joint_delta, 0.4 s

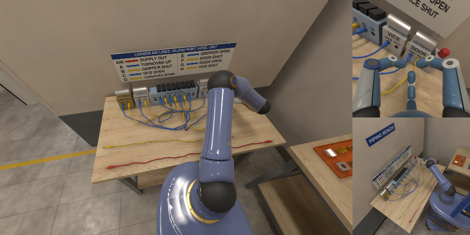R joints 12 56 -53 105 -58 -86 145, 582 -318 144, 91 16 -38, 13 -99 -9, 24, tips 0 -20 133, 17 10 132, -17 10 133. Torso joints 543. Base. Head -12 52. Camera 13 135 710, 60 -13 -79, -21 -98 0

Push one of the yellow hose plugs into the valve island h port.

R488477490534482490490501t500500500i500500500m500501501
